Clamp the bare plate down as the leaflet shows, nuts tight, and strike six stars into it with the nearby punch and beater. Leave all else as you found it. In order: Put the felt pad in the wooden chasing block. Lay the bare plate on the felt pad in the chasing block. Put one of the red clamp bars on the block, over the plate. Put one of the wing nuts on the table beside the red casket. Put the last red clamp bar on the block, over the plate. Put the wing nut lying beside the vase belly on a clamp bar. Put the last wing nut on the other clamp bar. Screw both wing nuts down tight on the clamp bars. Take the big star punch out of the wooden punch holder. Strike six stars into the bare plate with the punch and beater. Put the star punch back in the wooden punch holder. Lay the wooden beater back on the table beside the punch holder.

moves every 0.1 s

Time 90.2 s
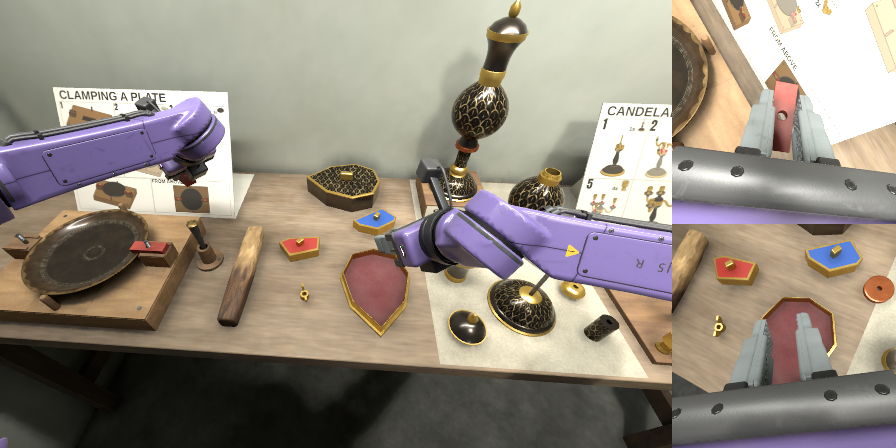C546 R524599335466573559587500550026e618560272 L413598381447571546566500575021e394550289 E503546

R568501515500493500500 L432500471500484500500
R568500516500493500500 L432500471500484500500
R567500516501492500500 L432501471500484500500
R568499516501492500500 L432501472500484500500
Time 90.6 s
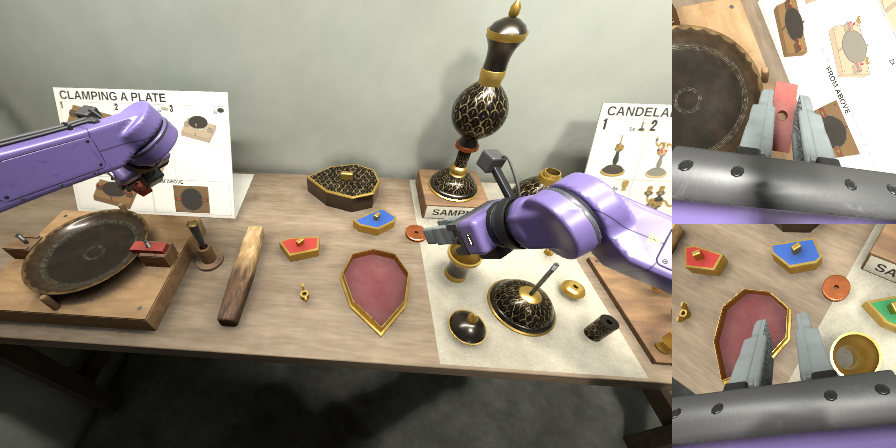C546 R545599340461573556582500557026e628567255 L391598372440571537552500585021e385551280 E503546

R568500516501492500500 L432500472500484501500
R568500515500492500500 L432500472500484501500
R568500515500492500500 L433500471500484501500
R568500515500492500500 L433500471500484500500
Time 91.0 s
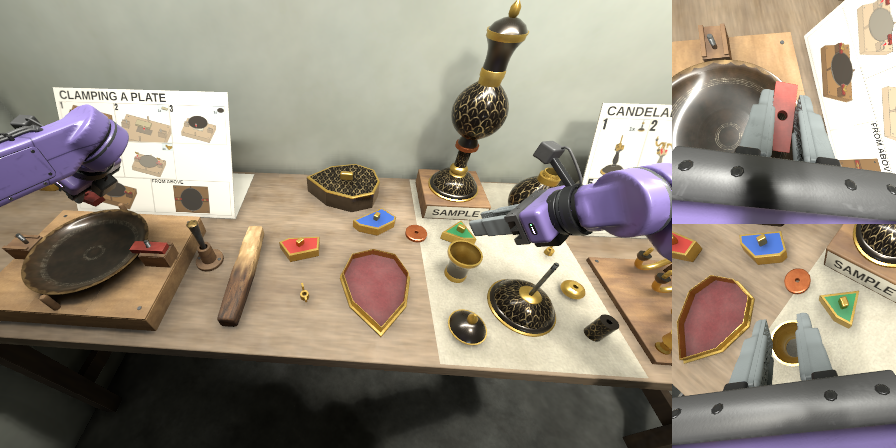C546 R564599344457572553578500563026e632572244 L373598365435571528539500592021e377554271 E503546

R568499516501492500500 L433500471499484500500
R568499516501492500500 L433501472500484500500
R568499516501492500500 L435506472499483501500
R568500515501492500500 L440513474500483501500
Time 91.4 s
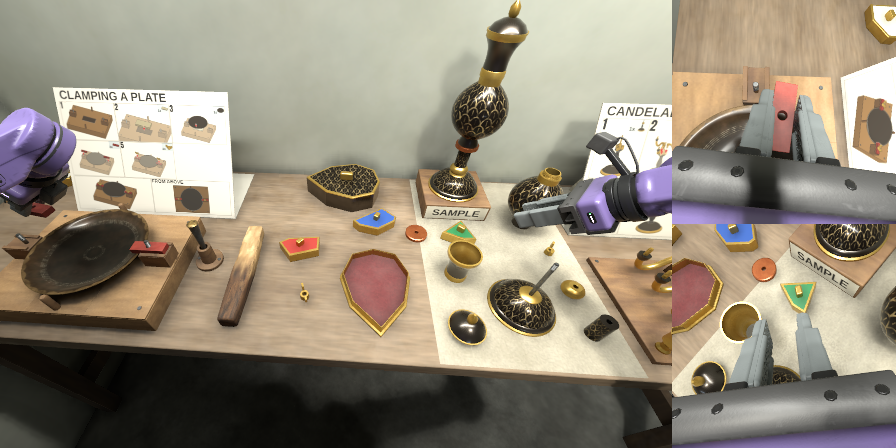C546 R588599350451572549571500570026e632573241 L349599355431571514520500598021e373558265 E503546

R567503515501492500500 L453521479500486501500
R566507515501492500512 L467526485500489500500
R562518514501492500500 L483521491500493500500
R557530513501492500525
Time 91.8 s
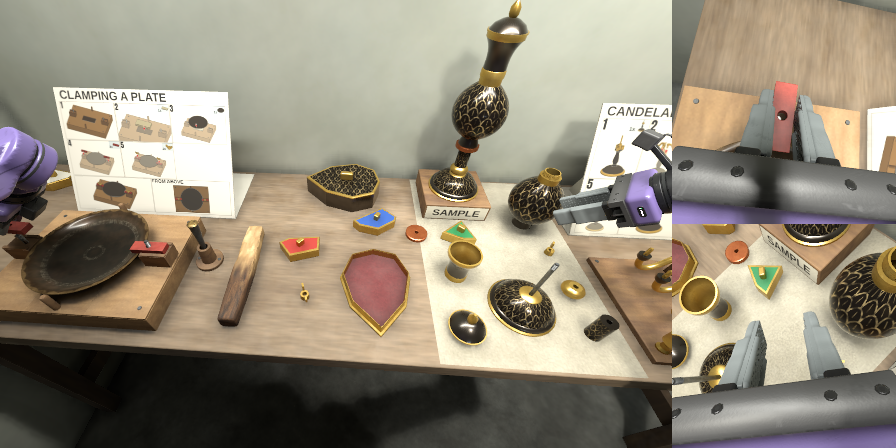C546 R608602354446571545565500576051e632572245 L339606350430571506508500600021e371562263 E503546

R549544511501492500500e495506525
R541552509501492500508e494511526 L500500500
R531550506501493500500
R522543504500494500500
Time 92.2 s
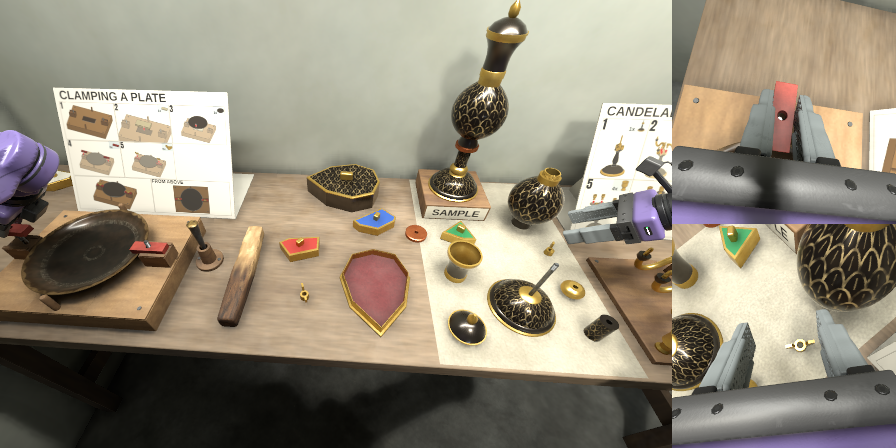C546 R621617357442571541558500582060e629574253 L339607350430571505507500600021e371562263 E503546

R513527502
R507514501
hold
hold
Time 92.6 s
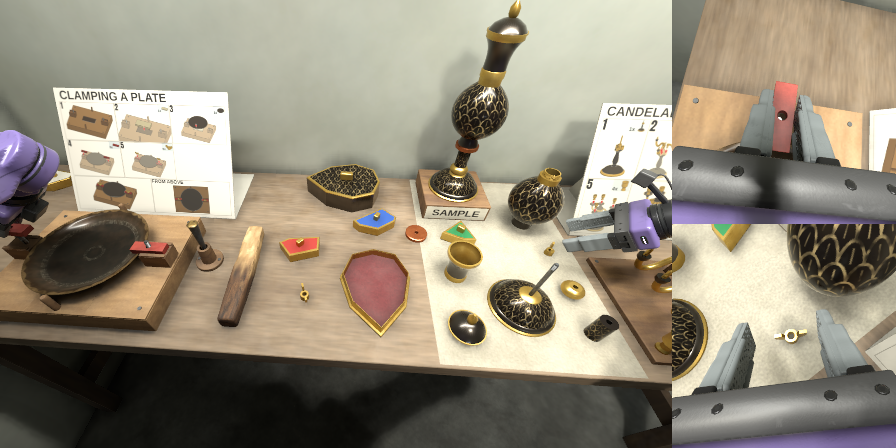C546 R623622357441571539556500583060e628576257 L339607350430571505507500600021e371562263 E503546

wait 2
L501502499500499501500
L501504498
L501506498
L500507499500499501500
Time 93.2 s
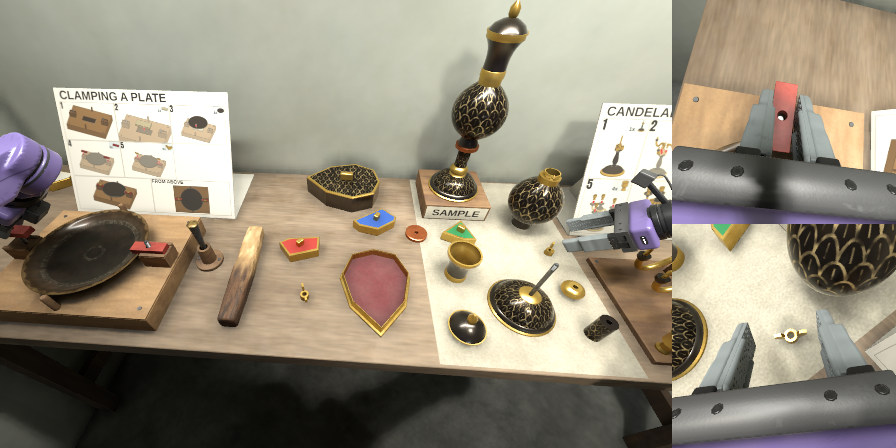C546 R623622357441571539556500583060e628576257 L339608349429570505507500600021e371562263 E503546

L500507500
L500508500
L500508500
L500508499
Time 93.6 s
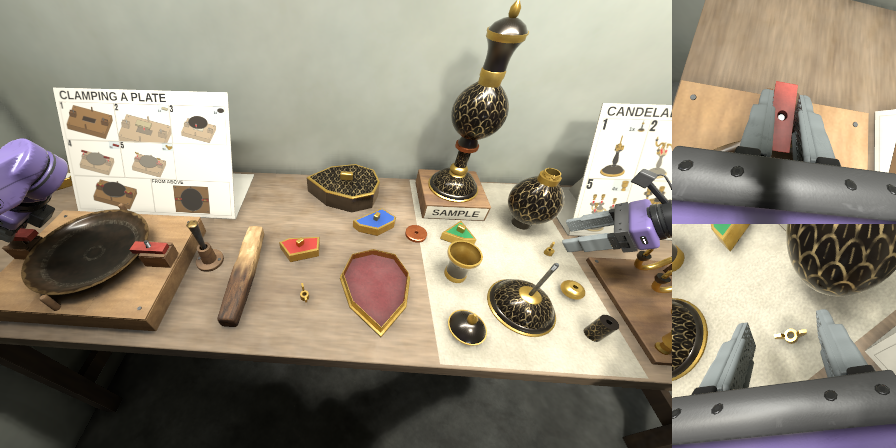C546 R623622357441571539556500583060e628576256 L339611349428570504506500600021e371563264 E503546

L500507499
L500507499
L500507500
L500508500
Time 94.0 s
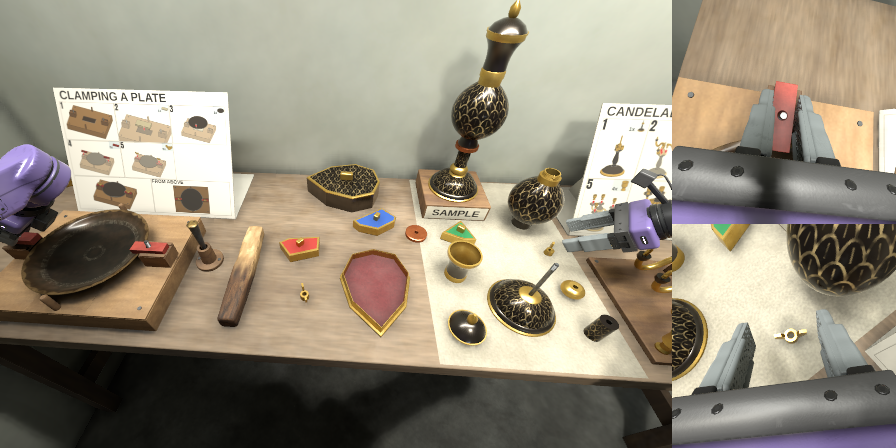C546 R623622357441571539556500583060e628576257 L339613349429570504506500600021e371563264 E503546

L500508500
L500508500
L500506500
hold
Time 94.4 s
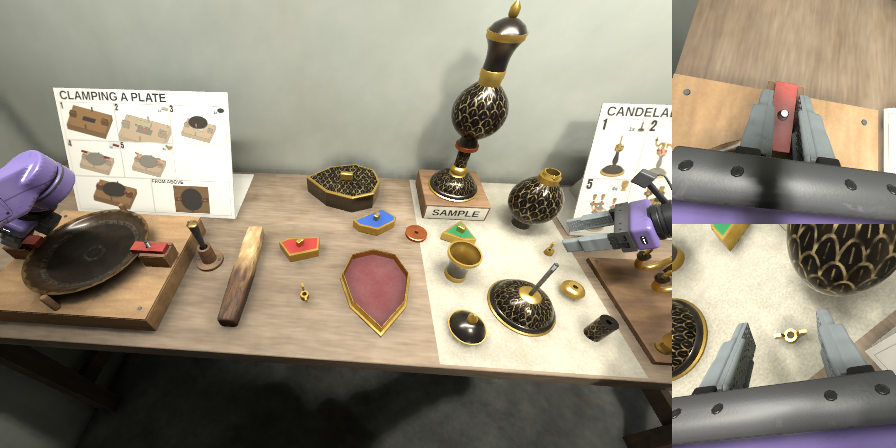C546 R623622357441571539556500583060e628576257 L339615349428570504506500600021e371564264 E503546

hold
hold
L500500500500500500500
hold
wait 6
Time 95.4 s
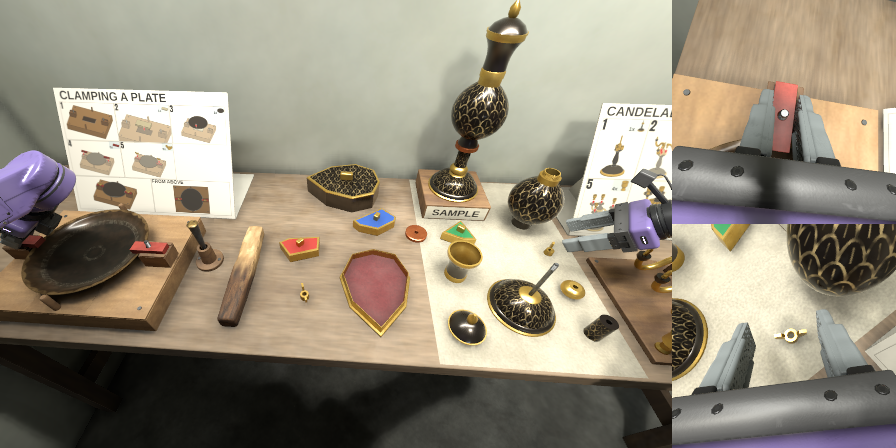C546 R623622357441571539556500583060e628576257 L339615349428569504506500600021e371564264 E503546

R498509502 L500500500500500500514
R495519504
R494528506
R494531507
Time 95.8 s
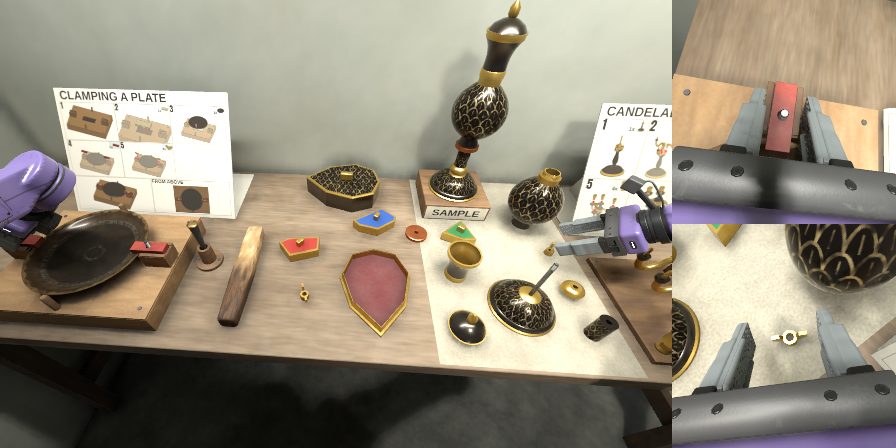C546 R622628359441571539556500583060e628577258 L339615349428569504506500600035e371564264 E503546

R494530506500501500500
R494527505
R496519503
hold
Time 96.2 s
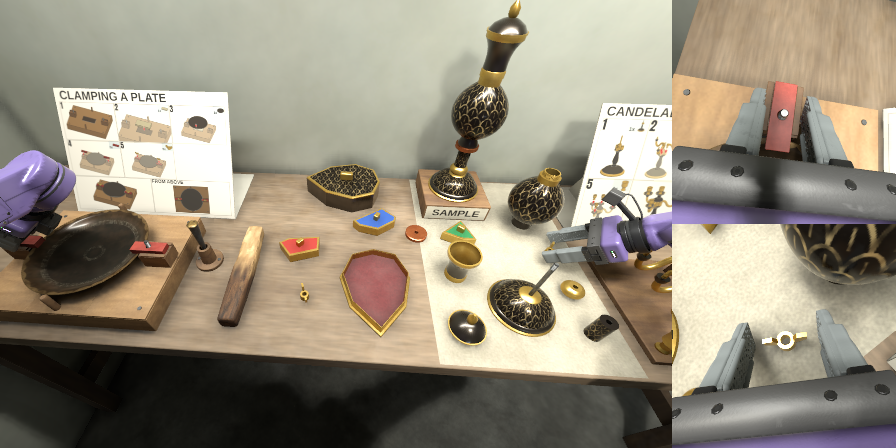C546 R620636360442571540556500583060e627580260 L339615349428569504506500600035e371564264 E503546

hold
hold
hold
R500500500500500500470
hold
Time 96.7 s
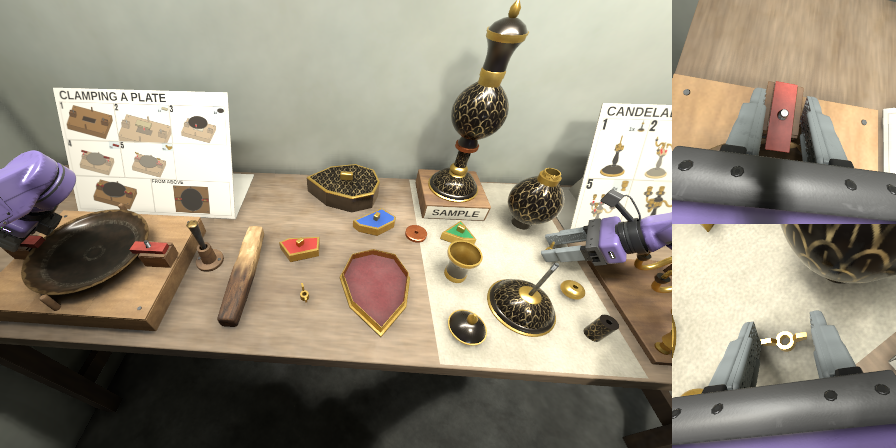C546 R620636360442571540556500583039e627580260 L339615349428569504506500600035e371564264 E503546

hold
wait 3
R503485497 L504489500499502499500
R505468493 L508479499498505498500
R503449490500501500500 L518475498496511497500
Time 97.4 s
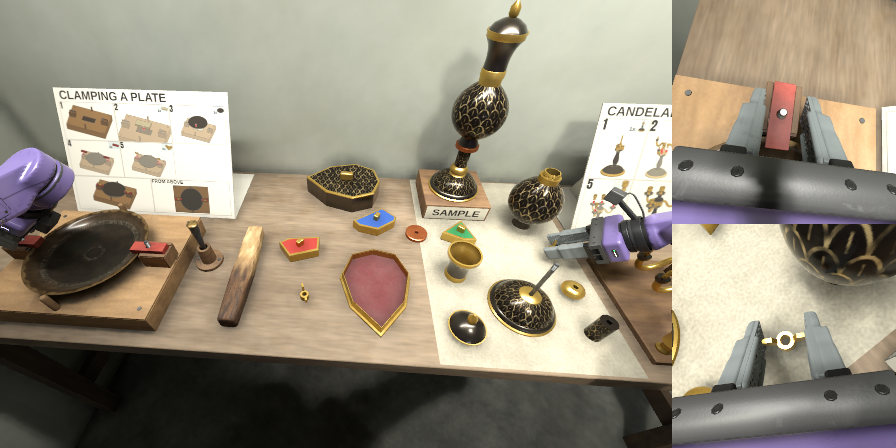C546 R621633359442571540556500583039e627579259 L340613349429570505508501600035e371563263 E503546

R496440487500502500500 L527479496493517496500
R477445487500504500500 L534485496491521496500
R458456487500505500500 L537489497490522495500
R442467486500506500500 L539490497490522495500
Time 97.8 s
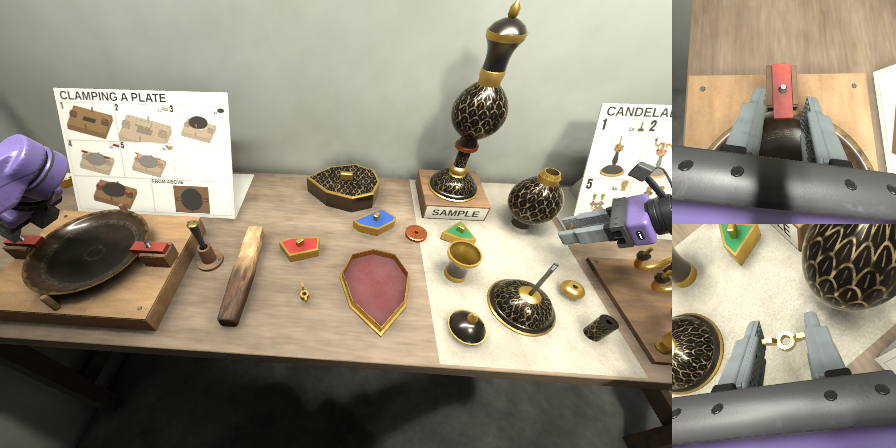C546 R616616356444571542559500580039e630575251 L349607349434574513527508596035e369563259 E503546

R435472485500506500500 L540491496491523495500
R433474485500506501500 L541493496491523495500
R433475484500506501500 L542495495491523495500
R432476485500506501500 L543496495491523495500
